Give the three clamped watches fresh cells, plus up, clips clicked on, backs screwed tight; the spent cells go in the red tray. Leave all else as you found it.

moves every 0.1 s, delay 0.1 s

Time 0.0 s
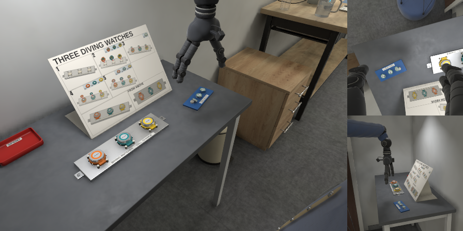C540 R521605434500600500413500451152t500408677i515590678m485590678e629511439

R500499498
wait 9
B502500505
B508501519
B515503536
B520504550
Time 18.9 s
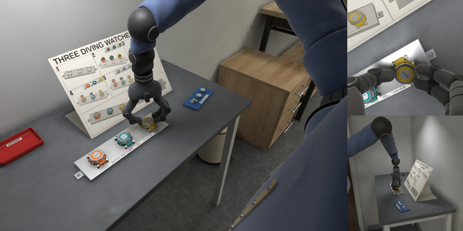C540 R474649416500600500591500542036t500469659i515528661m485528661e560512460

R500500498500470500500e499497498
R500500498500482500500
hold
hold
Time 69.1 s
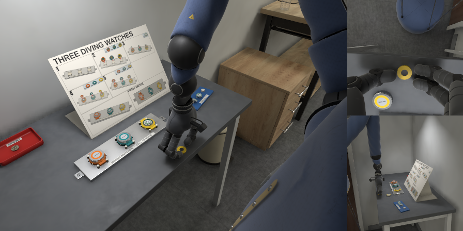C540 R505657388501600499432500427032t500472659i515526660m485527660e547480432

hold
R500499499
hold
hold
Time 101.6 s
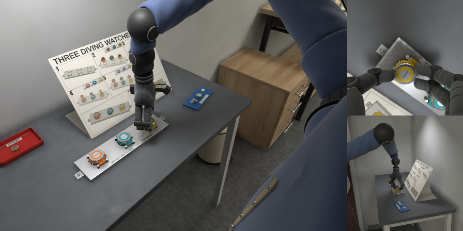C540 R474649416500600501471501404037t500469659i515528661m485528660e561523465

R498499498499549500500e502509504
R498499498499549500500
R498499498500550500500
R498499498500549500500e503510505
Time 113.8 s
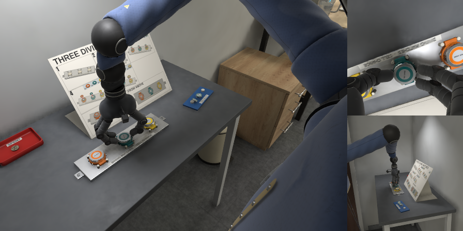C540 R455650396500600500402500478043t500467659i515532660m485532661e536524457

R500498499500544500500
R500499499500533500500t500500499
R500500499500521500500e502505503
R500499499500510500500
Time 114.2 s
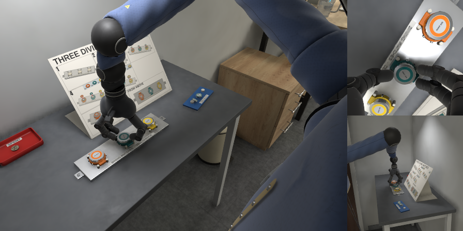C540 R455650396500600500404500528043t500467659i515532660m485532661e536527458

hold
hold
Rt500502500i500498499m500498499
Rt500506500i500495499m500494499
Ri500495500
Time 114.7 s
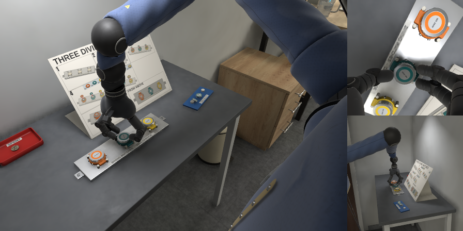C540 R455649396500600500405500531040t500467659i515530660m485530660e536527458

Rt500501500i500495500m500495500
Ri500496500m500500501
Rt500503498i500498499m500498499
Rt500507497i500497498m500496498
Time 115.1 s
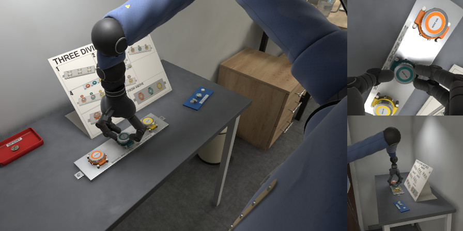C540 R455649396500600500405500531037t500468659i515527660m485527660e536527458

Rt500511496i500494497m500493497
hold
R500499499500491500500t500511496i500493497m500492497
R500499499500479500500
R499499499500467500500e500495498
R499499499501458500500
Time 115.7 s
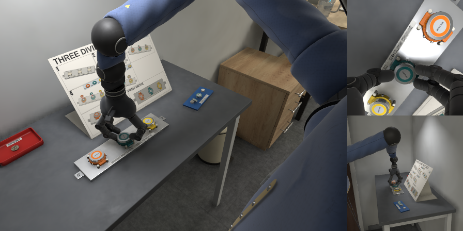C540 R455649396501600499401501511037t500468659i515527660m485527660e536525457

R500499499501453501500e500492496
R500499499500452501500
R499499499500451500500e500492497
R499499499500453500500
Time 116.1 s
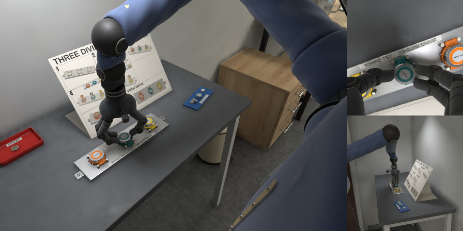C540 R456649396500600500422500438037t500468659i515527660m485527660e536521456

R499499499500452500500e500491496
R499499499500451500500
R499499499501452501500e500491495
R499499499500453501500
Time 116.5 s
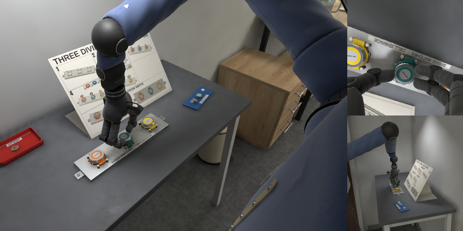C540 R456649396501600500473500404037t500468659i515527660m485528660e535517453

R499499499500452500500e500491496
R499499499500452500500
R499500498500451500500e499491494
R499500498500452500500
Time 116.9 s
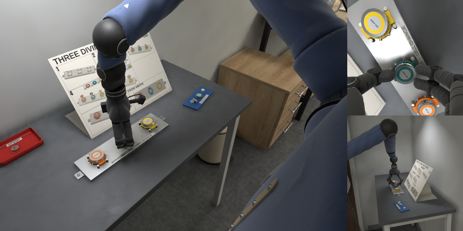C540 R456649396500600500542500409037t500469659i515528660m485528660e535513451

R499500498501452500500e498491494
R499500498501452500500
R499500498500451500500e498491494
R499500498500451500500
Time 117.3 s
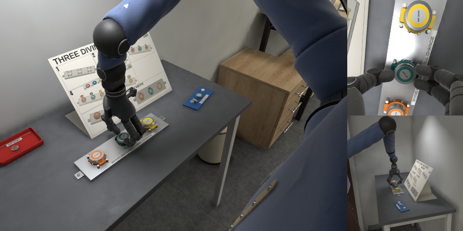C540 R456649396500600500591500459037t500469659i515528660m485528660e534508448

R499500498500451501500e499491494
R499500498500451501500
R499500498500451500500
R500500498501451500500e498490492
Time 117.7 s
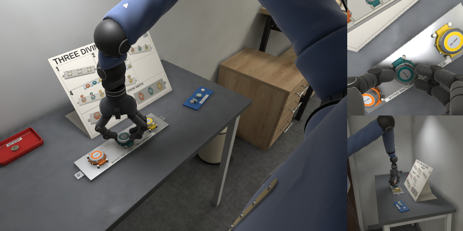C540 R455649396500600500596500530037t500469659i515528660m485528660e534504445

R500500498501461501500
R500500498500474501500
R500500498500487500500
hold
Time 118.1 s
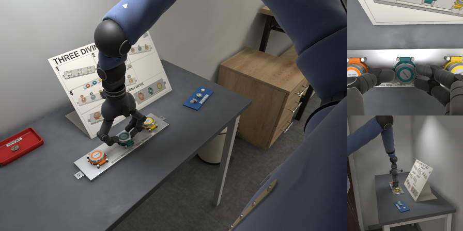C540 R455649396500600500569500572037t500469659i515528660m485528660e533501443

R499500498
R499500498500500500500
hold
Rt500508497i500493498m500492498
Rt500503499i500497499m500497499
Rt500499500i500501500m500501500
Rt500498500i500502500m500502500
Rt500497500i500503500m500503500
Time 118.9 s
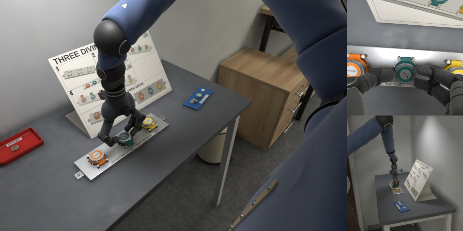C540 R455649396500600500568500574037t500469659i515529660m485529660e533501442

hold
hold
Rm500501500
R501498499500502500500
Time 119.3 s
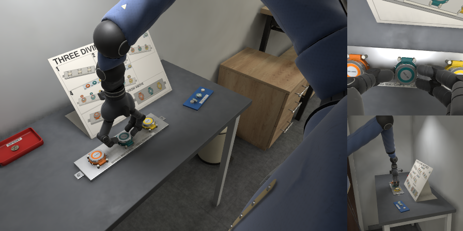C540 R455649396500600500568500573042t500466659i515531660m485532660e533501442

R501499499500511500500e502503503
R500499499500523500500t500501500
R500499499500535500500
R500499499500543500500e502511509
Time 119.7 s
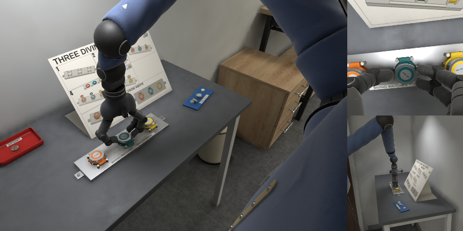C540 R455649396500600500587500549042t500467659i515531660m485532661e534503444

R500500499500547500500
R500499498500548500500e500512508
R500499498500548500500
R500499498500549500500e501512508
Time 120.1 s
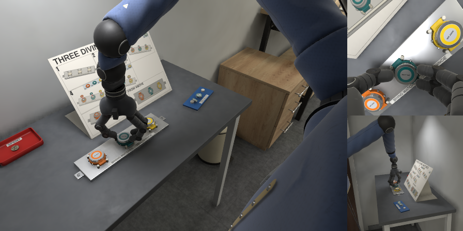C540 R455649396500600500598500480042t500467659i515531660m485532661e535507448

R500499499500550500500
R500498499500549500500e501512507
R500499499500549500500
R500500498500548499500e500512507
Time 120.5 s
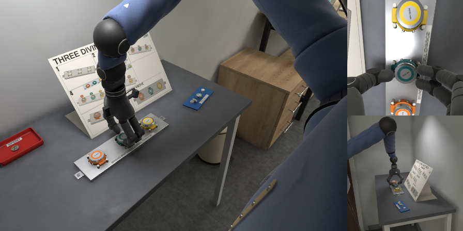C540 R455649396499600500560500420042t500467659i515531660m485532661e535512451

R500499498500547499500
R500499498500548500500e500511506
R500499499500548500500
R500499499500547500500
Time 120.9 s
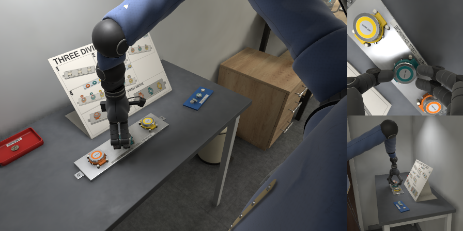C540 R455649396500600500493500400042t500467659i515531660m485532661e535516453

R501499499500548500500e502511506
R500499499500548500500
R500498498500548500500
R500499498500547500500e501511506
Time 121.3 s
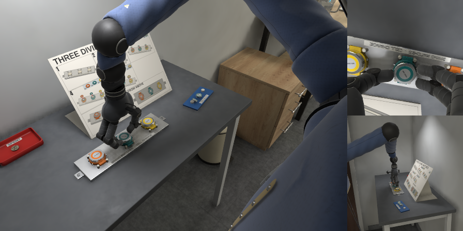C540 R455649396500600500429500429042t500467659i515531660m485532661e536521455

R500499499500547500500
R500499499500548500500e501511505
R500500499500548500500
R500499498500546500500e501510505
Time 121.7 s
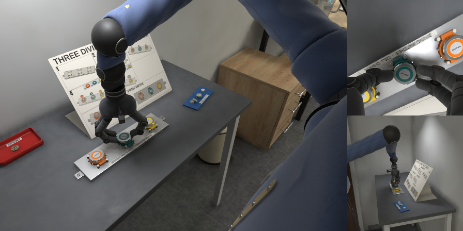C540 R455649396500600500400500492042t500467659i515531660m485532661e536525457

R500499498500536500500
R500499498500524500500
R500499499500512500500
R500499499500504500500t500500499
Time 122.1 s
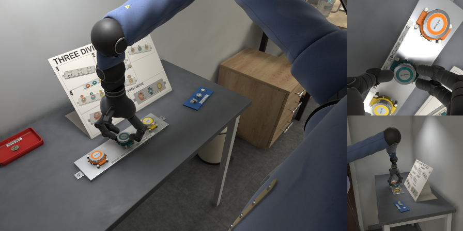C540 R455649396500600500405500530042t500467659i515531660m485532661e536527458

hold
hold
Rt500501500i500496500m500495500
Ri500495500
Ri500495500m500495500
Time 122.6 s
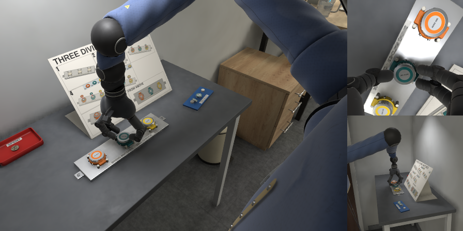C540 R455649396500600500405500531041t500467658i515530660m485530660e536527458

Ri500495500m500494499
Ri500495500m500495499
Rt500502499i500499499m500499499
Rt500506498i500497498m500496498
Rt500510497i500494497m500494497
R500499499500498500500t500510497i500493497m500492497
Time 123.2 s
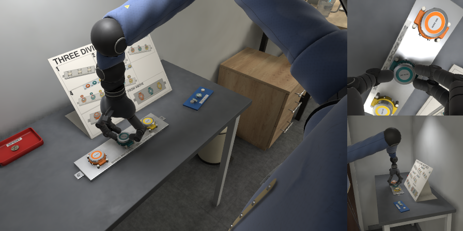C540 R455649396500600500405500531037t500467658i515526660m485527660e536527458

R500499499500488500500t500511497i500491497m500491497e501497499
R500499499500476500500t500511496
R500499499500464500500m500491496
R500499499500456500500e500493497
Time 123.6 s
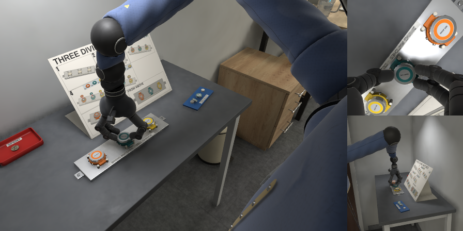C540 R455649396501600499400501499036t500468659i515527661m485527661e536526457

R500499499501452501500
R500499499501452501500e500492496
R500499499500452500500
R499500499500452500500e499491496
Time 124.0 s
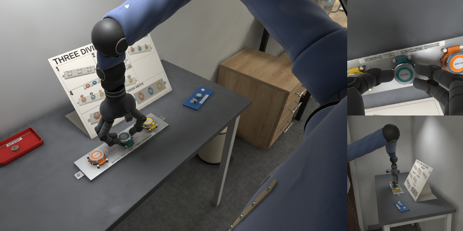C540 R456649396500600500425500434036t500468659i515527661m485527661e536521455

R499500499500452500500
R499499499501453500500
R499499500500452500500e501492496
R499500499500452500500
